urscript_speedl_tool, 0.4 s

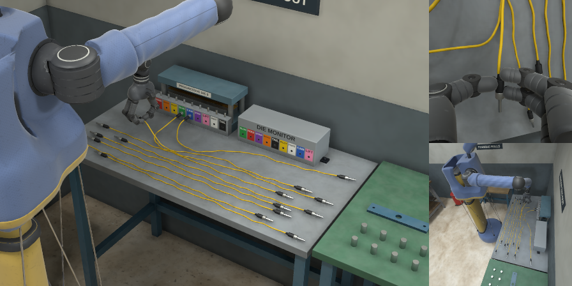R -295 1351 2239, -5 100 -2, -80 -6 -60, 4, tips 0 -16 158, 15 8 160, -15 14 160. Base. Camera 1414, 0 55 84, 100 0 0

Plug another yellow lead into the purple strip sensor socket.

speedl(in_tool([0.108, -0.163, -0.024, -0.38, -0.20, 1.34]), a=5)
rq_move(255)
set_thumb([0.000, 0.000, 0.000])
set_index([0.000, 0.000, 0.000])
set_middle([0.000, 0.000, 0.000])
set_base([0.000, 0.000, 0.000])
